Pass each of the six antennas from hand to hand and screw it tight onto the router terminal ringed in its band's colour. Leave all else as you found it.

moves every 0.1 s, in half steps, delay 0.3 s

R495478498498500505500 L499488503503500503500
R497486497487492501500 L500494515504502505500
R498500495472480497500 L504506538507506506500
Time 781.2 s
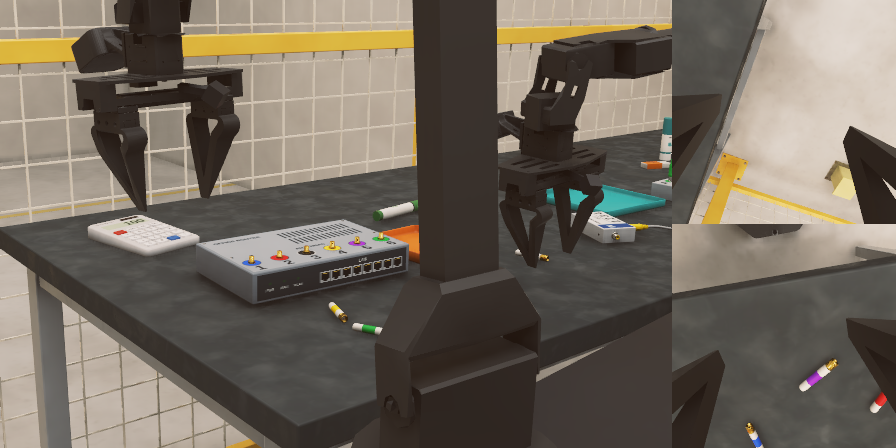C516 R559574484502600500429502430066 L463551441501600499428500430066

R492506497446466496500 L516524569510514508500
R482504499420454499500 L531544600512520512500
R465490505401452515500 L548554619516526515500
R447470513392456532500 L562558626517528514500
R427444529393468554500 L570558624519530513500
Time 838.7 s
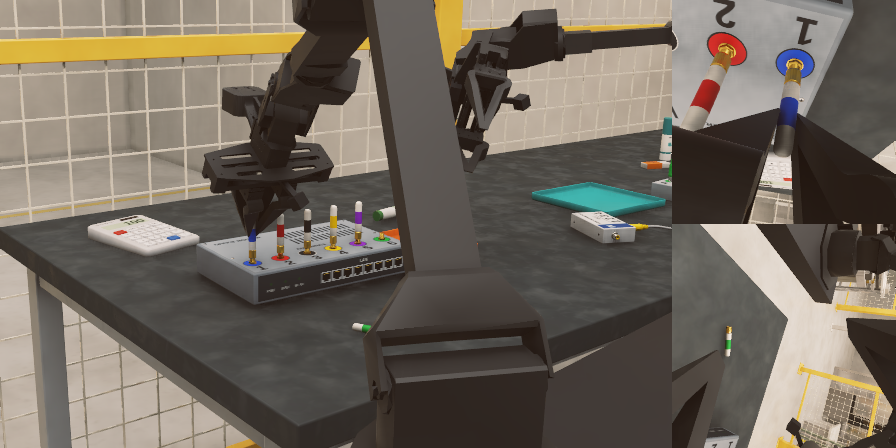C516 R540548510481544412518413453066 L475576511472584546412497452008

L498488501501574497500
L498490501501568497500
L499488503503548497500
L497484503
L493460510508506498500
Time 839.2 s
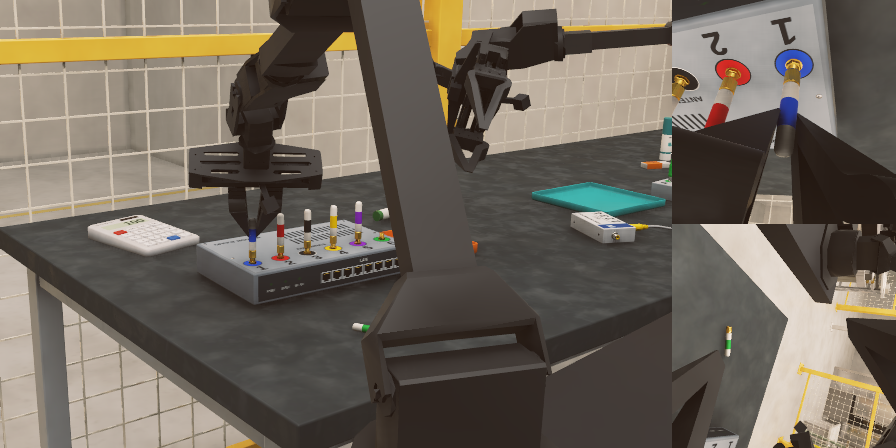C516 R540547510481544412518413453066 L476576511496585553400494502008

L492438517514498502500
L490432518
hold
L490432518515498504500
hold
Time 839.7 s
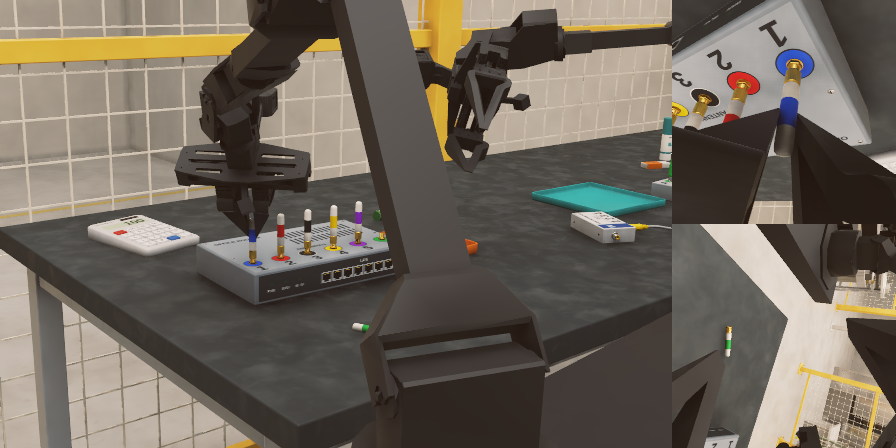C516 R540547510481544412518413453066 L476576510505585553402495518008

hold
L493448514512498503500
L495462509508500503517
L497464508
L497466508507500501500
hold
L496462506
L494442496
L497420484505498502540
L522400466499488498540
L553390447492474493540
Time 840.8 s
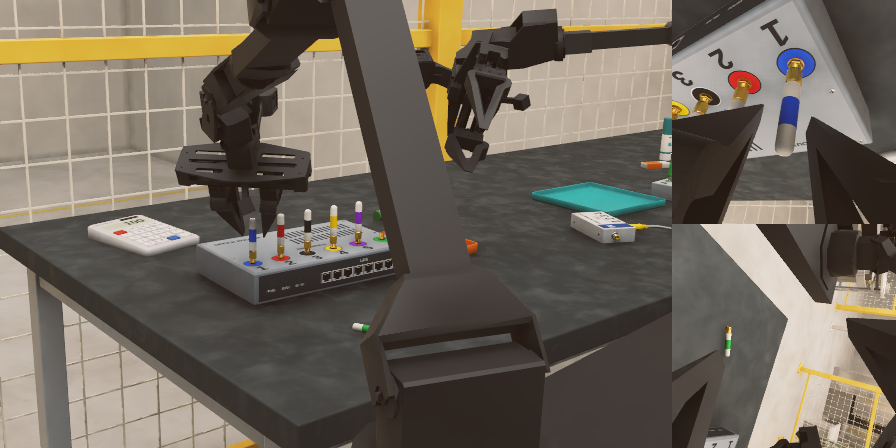C516 R540547510481544412518413453066 L476576510506585553402495518025

L591402430482460489511
L619418419475448489500
L626436405473434495500
L618454398475420503500
L601498403483408515500
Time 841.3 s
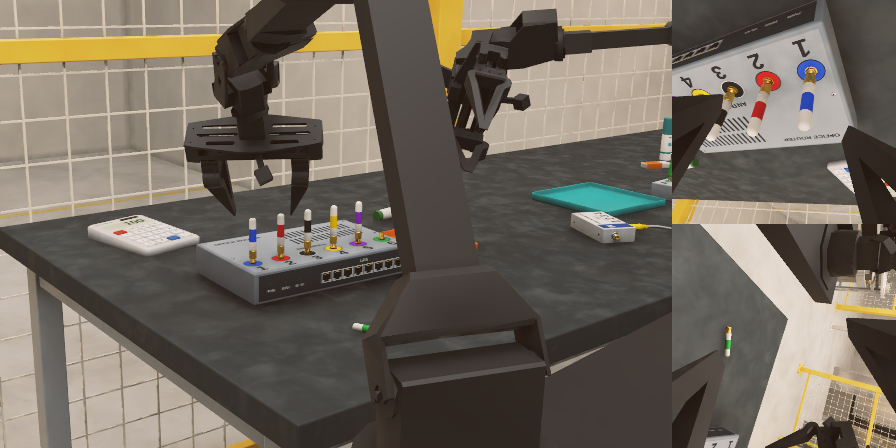C516 R540547510481544412518413453066 L484566501503589545400503499066

L589546420493402523500
L582584443509410529500
L577600462523426531500
L570598479528448527500
L556580488524468520500
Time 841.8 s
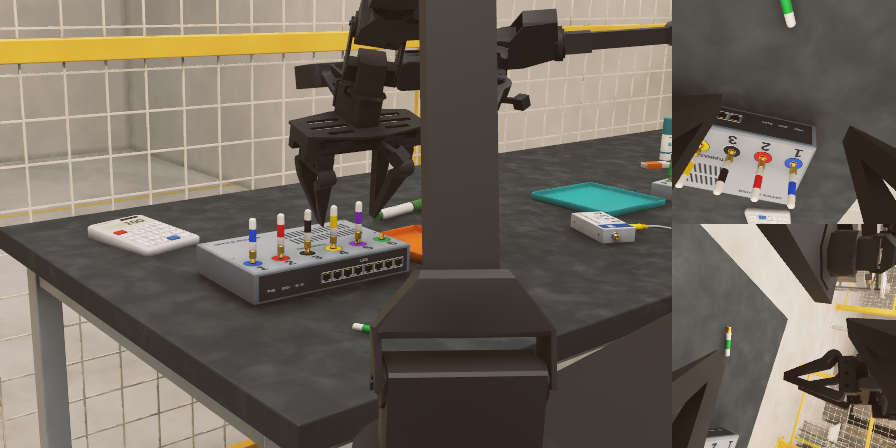C516 R540547510481544412518413453066 L509570481474594522428496431066

L535546495517486512500
L515520500510496507500
hold
L500496504
L500496504503500501460
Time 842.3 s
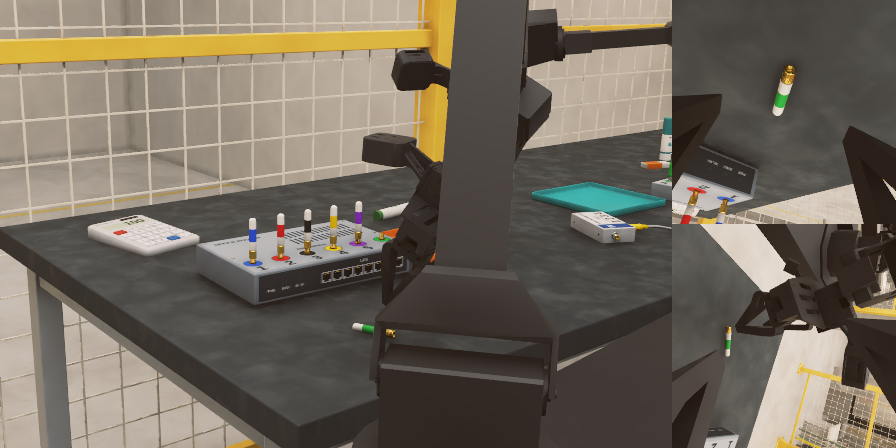C516 R540547510481544412518413453066 L520586477457587525449499414066

L495502509
L490512516
L483524521504500500500
L477530526
L479530527506498499500
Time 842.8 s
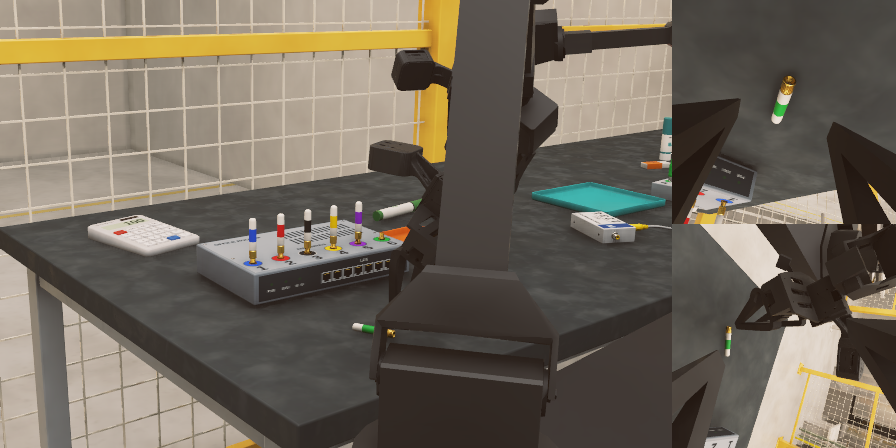C516 R540547510481544412518413453066 L519588478456586525449499414026

L484526523
L491520515
L497514508502500499474
hold
hold
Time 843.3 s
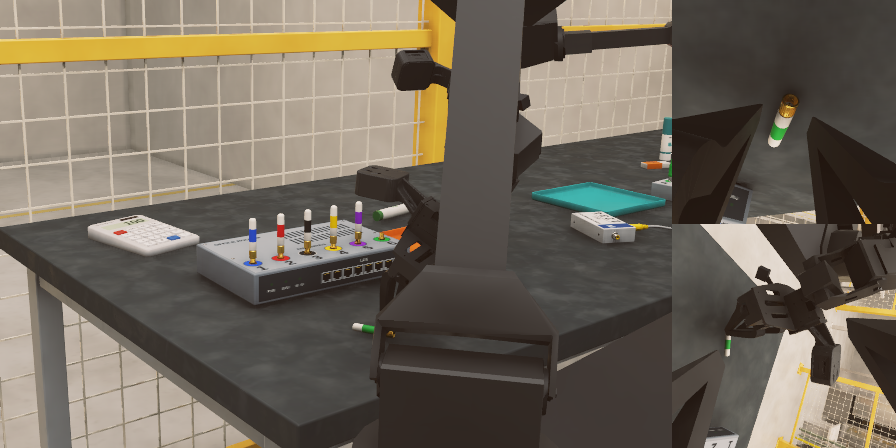C516 R540547510481544412518413453066 L516595479456586525450499413026

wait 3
R494496478500500504500 L502464510504500500500
R490508463499500503500 L505426515509502500500
R490512458 L512388521517510508500
L526354532530522517500
L554346550546542527500
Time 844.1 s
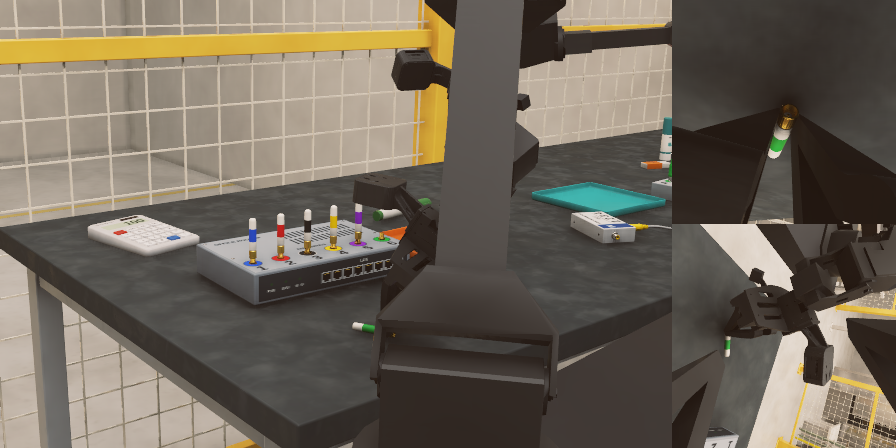C516 R540548510481544412518414453066 L515596480455586525450499414008

L580354560555558534500
L611366564559572532500
L625374557557574529500
L620390542548566522500
L599408525536552516500
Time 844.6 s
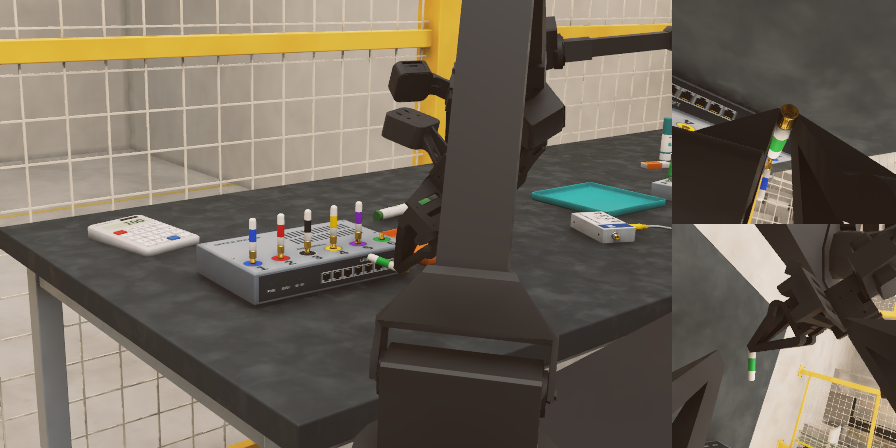C516 R539550505482544412518414453066 L525572488453567557428508431008

L564430515525534511500
L532450507
L512462503509508500500
hold
hold
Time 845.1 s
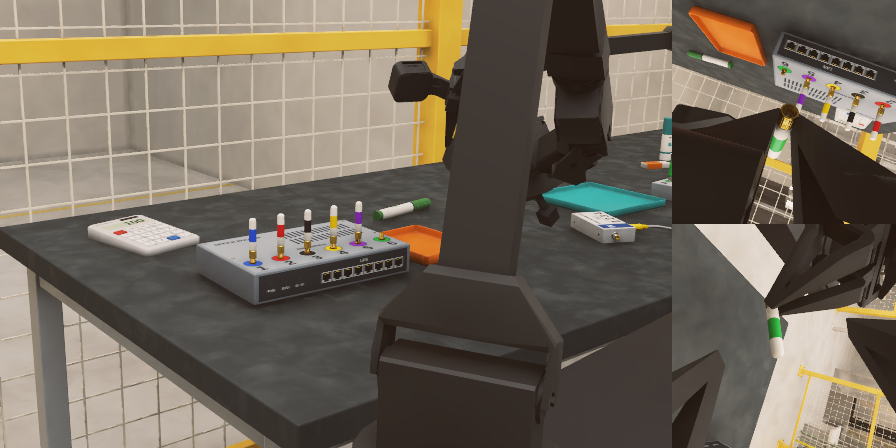C516 R539550505482544412518414453066 L543560493469549582409510460008

R491490491500500504460
R486496478500500504460
R483502462500498504467
R484504450
R489504452500496504500
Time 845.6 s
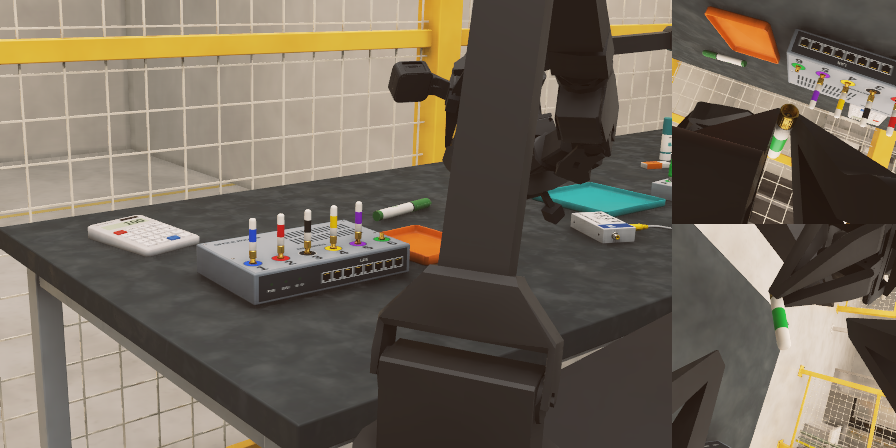C516 R539551505482544412517413453042 L543560493470548582408509461008

R492500464499498503476
R493492481
hold
hold
hold
